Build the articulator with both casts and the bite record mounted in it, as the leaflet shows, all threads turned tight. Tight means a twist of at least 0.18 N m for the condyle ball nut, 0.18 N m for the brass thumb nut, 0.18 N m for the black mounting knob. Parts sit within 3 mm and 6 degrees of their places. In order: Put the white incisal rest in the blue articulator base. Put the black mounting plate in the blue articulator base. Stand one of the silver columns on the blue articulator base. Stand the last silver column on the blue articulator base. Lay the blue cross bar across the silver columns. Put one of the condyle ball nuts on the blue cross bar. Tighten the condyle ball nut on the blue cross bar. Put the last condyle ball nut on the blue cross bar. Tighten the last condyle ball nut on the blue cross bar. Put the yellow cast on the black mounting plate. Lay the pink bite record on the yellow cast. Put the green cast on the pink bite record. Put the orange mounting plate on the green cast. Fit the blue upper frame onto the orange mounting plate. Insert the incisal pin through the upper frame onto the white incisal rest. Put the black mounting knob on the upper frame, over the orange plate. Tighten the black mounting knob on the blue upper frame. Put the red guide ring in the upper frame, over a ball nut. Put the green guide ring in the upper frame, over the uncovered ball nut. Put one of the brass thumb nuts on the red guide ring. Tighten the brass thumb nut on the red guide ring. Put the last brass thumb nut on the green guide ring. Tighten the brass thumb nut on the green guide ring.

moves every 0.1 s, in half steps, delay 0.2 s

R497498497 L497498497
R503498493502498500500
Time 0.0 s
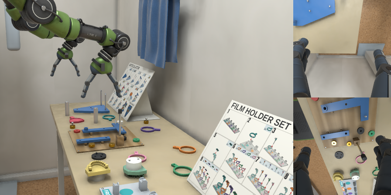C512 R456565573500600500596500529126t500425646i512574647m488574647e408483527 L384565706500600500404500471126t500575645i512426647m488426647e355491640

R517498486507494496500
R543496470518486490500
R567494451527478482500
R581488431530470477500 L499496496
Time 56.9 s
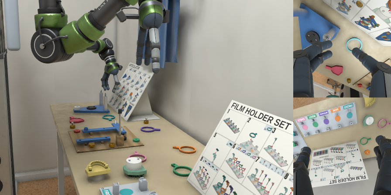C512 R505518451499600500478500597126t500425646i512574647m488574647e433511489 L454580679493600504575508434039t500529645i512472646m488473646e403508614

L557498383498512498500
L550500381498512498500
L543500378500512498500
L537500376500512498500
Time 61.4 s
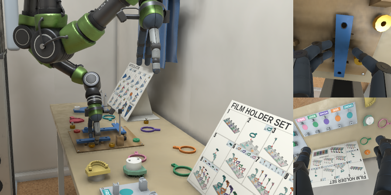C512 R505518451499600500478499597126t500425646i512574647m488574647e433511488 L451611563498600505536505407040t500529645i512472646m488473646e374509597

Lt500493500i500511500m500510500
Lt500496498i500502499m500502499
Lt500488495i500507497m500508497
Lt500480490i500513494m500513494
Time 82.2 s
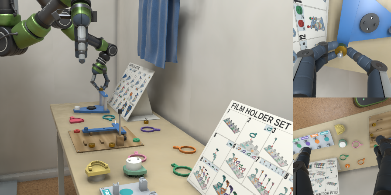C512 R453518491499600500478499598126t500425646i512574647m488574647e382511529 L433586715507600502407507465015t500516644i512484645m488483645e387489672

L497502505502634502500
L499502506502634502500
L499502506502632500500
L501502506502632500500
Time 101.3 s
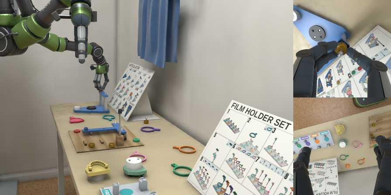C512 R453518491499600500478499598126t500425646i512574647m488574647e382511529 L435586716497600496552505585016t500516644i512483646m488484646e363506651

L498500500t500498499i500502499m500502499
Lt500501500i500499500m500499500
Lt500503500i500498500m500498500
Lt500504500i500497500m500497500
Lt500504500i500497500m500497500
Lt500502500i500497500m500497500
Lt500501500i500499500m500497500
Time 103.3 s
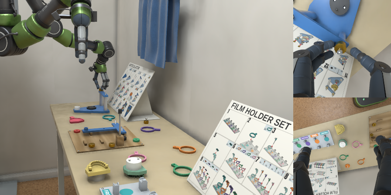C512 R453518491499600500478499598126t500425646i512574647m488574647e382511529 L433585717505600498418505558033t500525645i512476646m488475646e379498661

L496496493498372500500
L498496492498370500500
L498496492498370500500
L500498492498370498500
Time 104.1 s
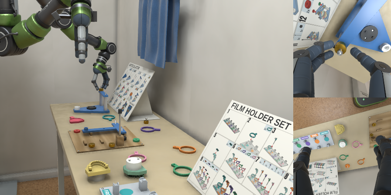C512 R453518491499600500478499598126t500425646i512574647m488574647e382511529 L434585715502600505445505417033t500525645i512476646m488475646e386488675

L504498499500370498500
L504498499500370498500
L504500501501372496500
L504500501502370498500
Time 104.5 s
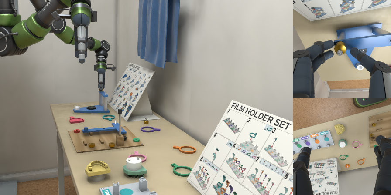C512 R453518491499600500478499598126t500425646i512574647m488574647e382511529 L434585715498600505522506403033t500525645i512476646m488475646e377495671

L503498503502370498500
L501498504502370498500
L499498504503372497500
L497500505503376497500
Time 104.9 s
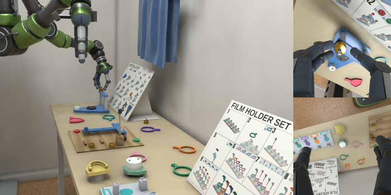C512 R453518491499600500478499598126t500425646i512574647m488574647e382511529 L435585715494600502585506448033t500525645i512476646m488475646e368502662

L499504504503392497500
L498506502503416497500
L498504502503452497500
L498502500
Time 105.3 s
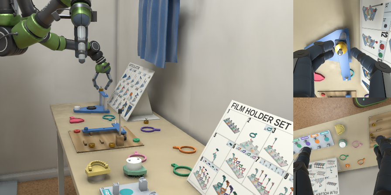C512 R453518491499600500478499598126t500425646i512574647m488574647e382511529 L435585716494600498598506521033t500525645i512476646m488475646e362506654

hold
L498498498500498500500
L498498498
hold
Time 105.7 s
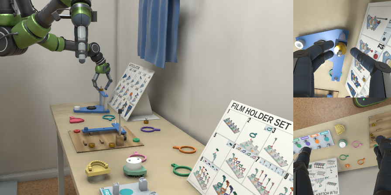C512 R453518491499600500478499598126t500425646i512574647m488574647e382511529 L435586716496600498591504541033t500525645i512476646m488475646e361507652

hold
Lt500496500i500504500m500505500
hold
Lt500496500i500504500
Lt500496500i500504500m500505500
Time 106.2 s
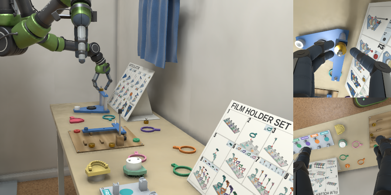C512 R453518491499600500478499598126t500425646i512574647m488574647e382511529 L435586716496600498591505542029t500524645i512477646m488478646e361507652

Lt500496500i500504500
Lt500499500i500501500m500501500
Lt500494498i500505499m500506498
Lt500487494i500511496m500511495
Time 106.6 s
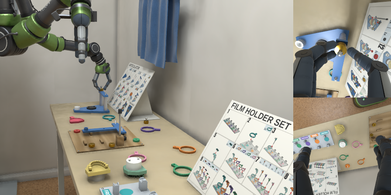C512 R453518491499600500478499598126t500425646i512574647m488574647e382511529 L435586716496600498591505542021t500519645i512480647m488481647e361507652

L500500500500512500500t500484493i500513495m500514495
L502502498500550500500t500486494m500513495
L503502497500588500500t500484493i500516494m500516494
L503502495500614500500t500483493m500517494
L501502496500626498500
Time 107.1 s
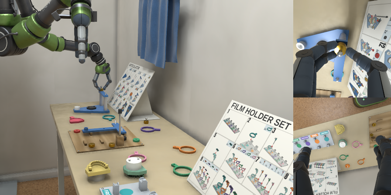C512 R453518491499600500478499598126t500425646i512574647m488574647e382511529 L435586716495600498595505532016t500516643i512482646m488483646e361506653

L501502494498630498500i500517494
L499502494498632498500
L497502495498632500500
L497502495498632500500t500485494i500516494
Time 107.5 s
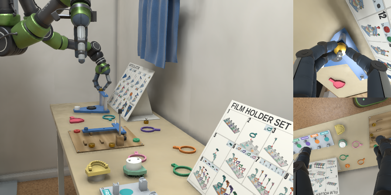C512 R453518491499600501478499598126t500425646i512574647m488574647e382511529 L435586715495600503592506461015t500515643i512482646m488483646e366503661

L495502495498632500500
L495500495496632501500
L493500497496632501500t500485494i500515495m500516495
L493502497498632502500
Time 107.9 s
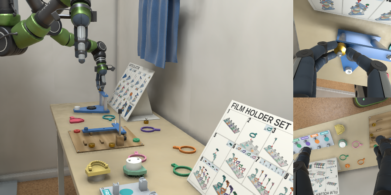C512 R453518491499600500478499598126t500425646i512574647m488574647e382511529 L434586715498600506534506406015t500515643i512483646m488483646e375496670

L493502497498632502500
L493500497498632502500t500486494i500513495m500513495
L494500499498632502500i500512496
L494502501500632502500t500487495
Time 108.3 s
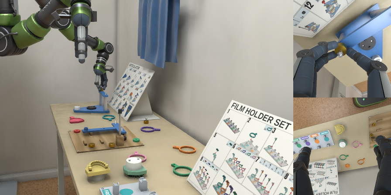C512 R453518491499600500478499598126t500425646i512574647m488574647e382511529 L434587715503600505456506410015t500516644i512483646m488483646e385487676

L494502501500632502500i500511496m500512496
L494502501502632502500t500485494
L495502503502632502500
L497502503502632502500
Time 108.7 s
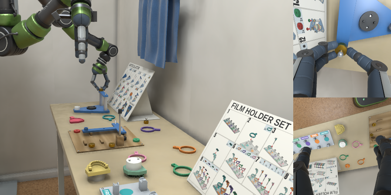C512 R453518491499600500478499598126t500425646i512574647m488574647e382511529 L433587715506600501405506470016t500517644i512483646m488484646e389487672

L499502504502632502500
L499502504502634502500
L501502504502634502500i500512495m500513495
L501502504504632499500
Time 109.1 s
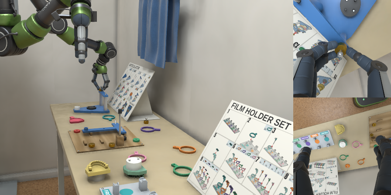C512 R453518491499600500478499598126t500425646i512574647m488574647e382511529 L434587716505600496413506549016t500516644i512483646m488484646e382496663

L503502503502632500500
L502502502502630498500
L502502500502628498500
L502502498503622497500t500485494i500514495m500514495
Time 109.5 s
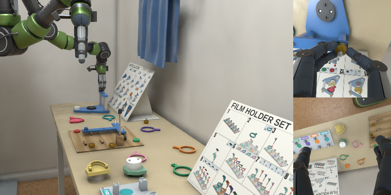C512 R453518491499600500478499598126t500425646i512574647m488574647e382511529 L434587716501600494476506597016t500516644i512483646m488484646e371503655

L502502500503588497500
L500502500503546497500
hold
hold
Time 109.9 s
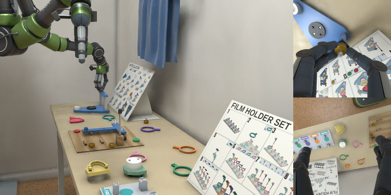C512 R453518491499600500478499598126t500425646i512574647m488574647e382511529 L435587716497600495546506588016t500516644i512483646m488484646e363506651

hold
Lt500488495i500512496m500512496
L498500500t500495498i500505498m500505498
Lt500501500i500499500m500499500
Lt500502500i500498500m500498500
Lt500503500i500497500m500498500
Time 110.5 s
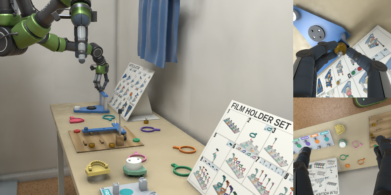C512 R453518491499600500478499598126t500425646i512574647m488574647e382511529 L435586716497600496552505585017t500516644i512482646m488482646e363506651

Lt500504500i500497500m500497500
Li500497500
Lm500498500
Lt500502500i500499500m500498500
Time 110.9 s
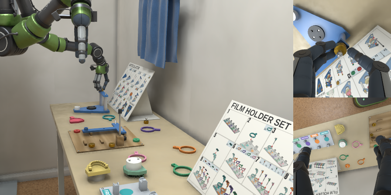C512 R453518491499600500478499598126t500425646i512574647m488574647e382511529 L435587716497600496552505585024t500520644i512478646m488479646e362507651

L498494500500480500500t500503501i500499500m500498500
L498488500500454500500t500503501m500498500
L498486502500420500500t500503501
L497492503500394500500t500502501i500499500
L494496501500378500500
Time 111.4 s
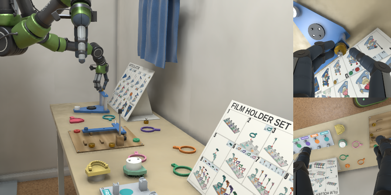C512 R453518491499600500478499598126t500425646i512574647m488574647e382511529 L435586716498600495542505591030t500523644i512477646m488477646e363506651

L494498501502372500500
L492498500502370502500
L493498497500370502500
L493498495500370502500
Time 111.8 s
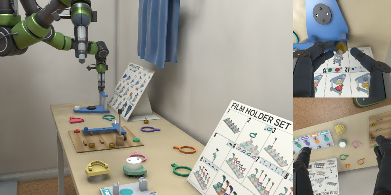C512 R453518491499600500478499598126t500425646i512574647m488574647e382511529 L434585717502600495474506596032t500525645i512476646m488476646e370503654

L495498495498372500500
L494496493498372500500
L496496493498370500500
L496498493498370500500
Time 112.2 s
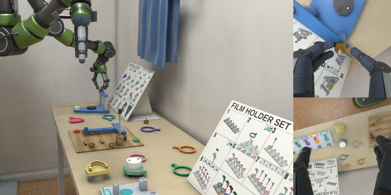C512 R453518491499600500478499598126t500425646i512574647m488574647e382511529 L433585716505600499412505548033t500526645i512476646m488476646e380497662

L496498493498370500500
L498496492496372501500
L500496492498372500500
L503496493498370498500
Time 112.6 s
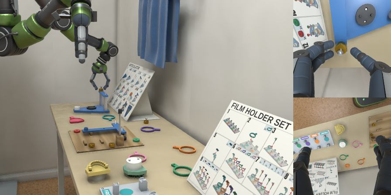C512 R453518491499600500478499598126t500425646i512574647m488574647e382511529 L433585715505600503405506470033t500525645i512476646m488476646e387489671

L503498493498370498500
L503498495498370498500
L503498497500372498500
L502500500500372498500
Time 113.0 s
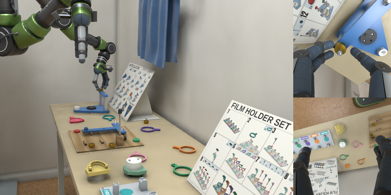C512 R453518491499600500478499598126t500425646i512574647m488574647e382511529 L434585715501600505455505411033t500525645i512476646m488476646e385488675

L504498499500370498500
L504498501500370498500
L504498501502370498500
L503498503502370498500
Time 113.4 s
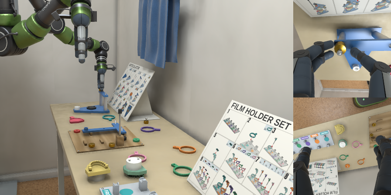C512 R453518491499600500478499598126t500425646i512574647m488574647e382511529 L435585715497600505532505406033t500525645i512476646m488476646e376496670

L501498504503370497500
L501498504503372497500
L499500504503372497500
L499502504503386497500
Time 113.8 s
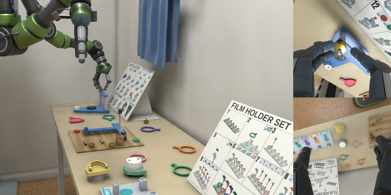C512 R453518491499600500478499598126t500425646i512574647m488574647e382511529 L435585715494600501591506458033t500525645i512476646m488476646e367503661

L497506503503404497500
L498506502503438497500
hold
hold
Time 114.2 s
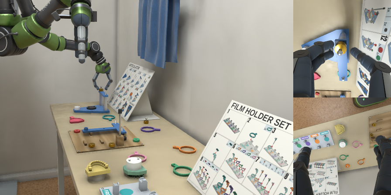C512 R453518491499600500478499598126t500425646i512574647m488574647e382511529 L435586716495600498596506528033t500525645i512476646m488476646e362506654

hold
L498498498500500500500
Lt500498500i500501500m500502500
Lt500489500i500510500m500510500
Lt500489500i500511500m500511500
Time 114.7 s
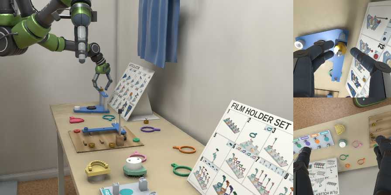C512 R453518491499600500478499598126t500425646i512574647m488574647e382511529 L435586716496600498591505541033t500525645i512476646m488476646e361507653

Lt500496498i500503499m500503499
Lt500491495i500507497m500507497
Lt500482490i500514493m500514493
L500498500500502500500t500479490i500518493m500517493
